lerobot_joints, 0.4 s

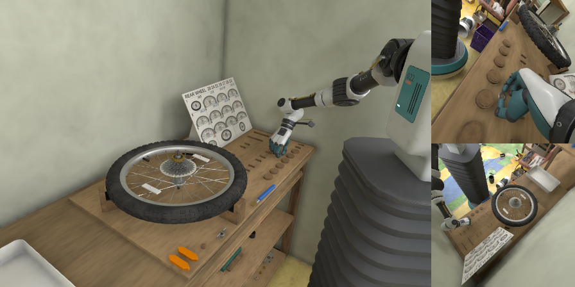R joints -2 58 41 107 -74 -111, 214 -604 788, 0 0 -100, 60 80 0, 9, tips 18 26 107, 19 58 108, 6 43 71, -10 40 63, -21 39 57. Torso joints 444. Base. Camera 464 666 1477, 4 -89 -45, -100 -6 4
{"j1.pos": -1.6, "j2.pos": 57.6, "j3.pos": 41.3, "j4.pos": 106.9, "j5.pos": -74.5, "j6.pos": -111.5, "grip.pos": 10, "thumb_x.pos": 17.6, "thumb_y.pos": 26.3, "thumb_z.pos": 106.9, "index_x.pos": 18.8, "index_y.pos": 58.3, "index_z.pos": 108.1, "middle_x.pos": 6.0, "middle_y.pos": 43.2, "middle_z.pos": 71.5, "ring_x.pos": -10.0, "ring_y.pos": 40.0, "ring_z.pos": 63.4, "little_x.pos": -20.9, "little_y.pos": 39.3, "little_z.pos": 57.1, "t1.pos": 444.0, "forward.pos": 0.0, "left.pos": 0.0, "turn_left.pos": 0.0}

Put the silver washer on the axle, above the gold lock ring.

{"j1.pos": -3.3, "j2.pos": 58.3, "j3.pos": 43.1, "j4.pos": 108.2, "j5.pos": -73.7, "j6.pos": -110.7, "grip.pos": 0, "thumb_x.pos": 17.2, "thumb_y.pos": 29.1, "thumb_z.pos": 104.7, "index_x.pos": 19.4, "index_y.pos": 53.6, "index_z.pos": 106.3, "middle_x.pos": 6.0, "middle_y.pos": 43.3, "middle_z.pos": 66.9, "ring_x.pos": -9.9, "ring_y.pos": 39.9, "ring_z.pos": 59.0, "little_x.pos": -20.9, "little_y.pos": 39.3, "little_z.pos": 54.2, "t1.pos": 443.9, "forward.pos": 0.0, "left.pos": 0.1, "turn_left.pos": 0.0}
